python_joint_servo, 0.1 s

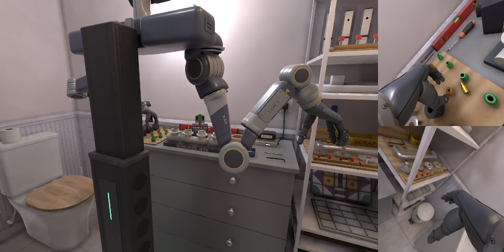R joints 103 29 -30 118 22 -105 1, 208 -565 189, 0 1 -100, 50 -87 -1, 96, tips 15 -12 123, 21 106 124, 4 106 125, -13 107 122, -28 104 102. L joints 87 74 -107 104 60 -41 16, 453 342 78, 0 0 -100, -98 18 0, 35, tips 15 -22 124, 23 -72 125, 6 -71 125, -10 -40 66, -22 -39 60. Torso joints 680. Base. Camera -524 -485 388, 85 47 -24, 48 -88 -1
right.servo_j([1.799, 0.504, -0.519, 2.067, 0.382, -1.835, 0.023])
right.gripper.move(0.096)
right.move_thumb(0.015, -0.012, 0.123)
right.move_index(0.021, 0.106, 0.124)
right.move_middle(0.004, 0.106, 0.125)
right.move_ring(-0.013, 0.107, 0.122)
right.move_little(-0.028, 0.104, 0.102)
left.servo_j([1.522, 1.290, -1.876, 1.808, 1.046, -0.721, 0.281])
left.gripper.move(0.035)
left.move_thumb(0.015, -0.022, 0.124)
left.move_index(0.023, -0.072, 0.125)
left.move_middle(0.006, -0.071, 0.125)
left.move_ring(-0.010, -0.040, 0.066)
left.move_little(-0.022, -0.039, 0.060)
torso.move(0.680)
base.move(0.000, 0.000, 0.000)

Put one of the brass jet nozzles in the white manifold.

right.servo_j([1.798, 0.504, -0.520, 2.066, 0.381, -1.835, 0.024])
left.servo_j([1.523, 1.279, -1.884, 1.802, 1.033, -0.715, 0.282])
left.gripper.move(0.033)
left.move_thumb(0.015, -0.024, 0.124)
left.move_index(0.023, -0.070, 0.125)
left.move_middle(0.006, -0.069, 0.125)
left.move_ring(-0.010, -0.040, 0.065)
left.move_little(-0.021, -0.039, 0.059)
